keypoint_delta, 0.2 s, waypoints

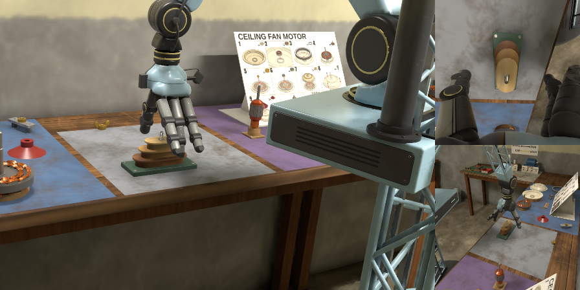R -88 460 1385, 1 100 -1, 53 -1 -85, 152, tips 0 -90 177, 30 121 160, 0 89 178, -30 123 158. Camera 540, 3 32 95, 100 -10 0

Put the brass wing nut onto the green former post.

R497475505497498491499503513t500507500i500503497m500492500r500501499
